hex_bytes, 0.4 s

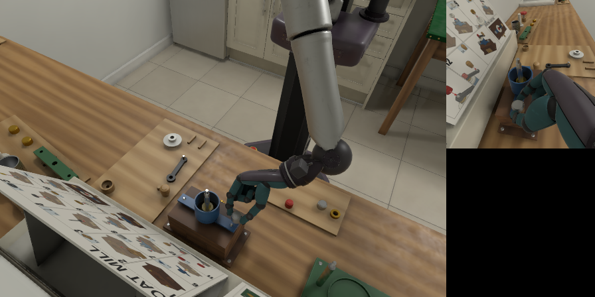R 49 605 351, -40 75 -53, -80 0 60, 9, tips 15 30 124, 15 64 125, 7 45 63, -10 43 56, -22 42 51. Base. Camera 730, 2 74 67, 100 -3 0

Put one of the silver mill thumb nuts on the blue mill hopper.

8038178307DC7FD831FFF800800800800800800800800800800800800800800800800800800
